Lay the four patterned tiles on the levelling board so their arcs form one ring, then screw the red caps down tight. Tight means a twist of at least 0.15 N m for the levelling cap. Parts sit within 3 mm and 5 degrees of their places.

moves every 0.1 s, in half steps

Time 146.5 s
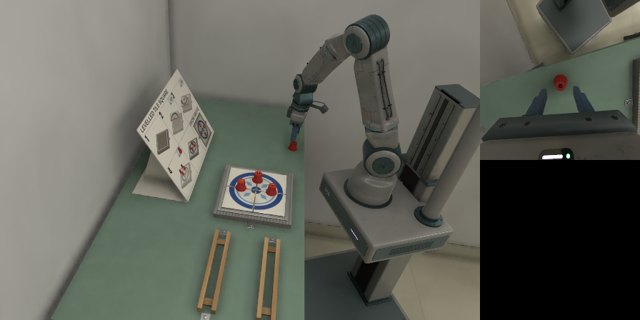C538 R567721560500600500467500406052e588596505

R501550498
R500542500
R500524500
hold
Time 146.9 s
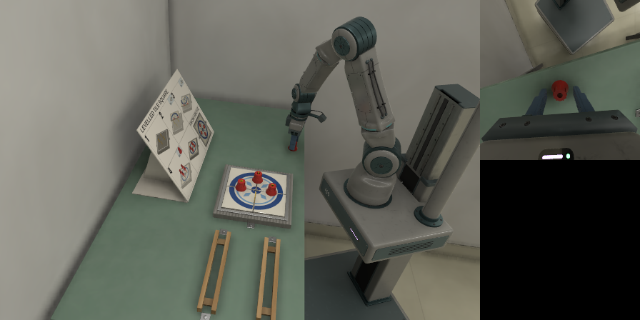C538 R567730559501600500466500406052e582599510

hold
R500500500500498500462
hold
hold
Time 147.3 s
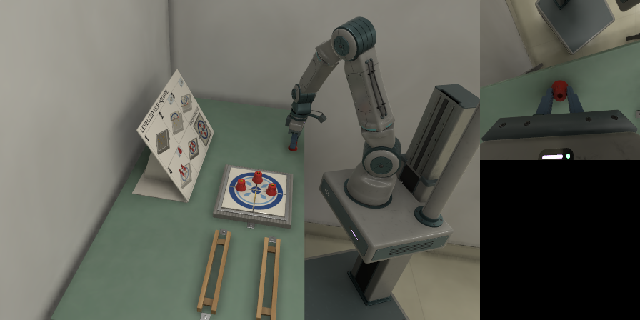C538 R567730559501600500467500406026e582600510

hold
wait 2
R501470498
R499438497500498500500
R495414488502486501500
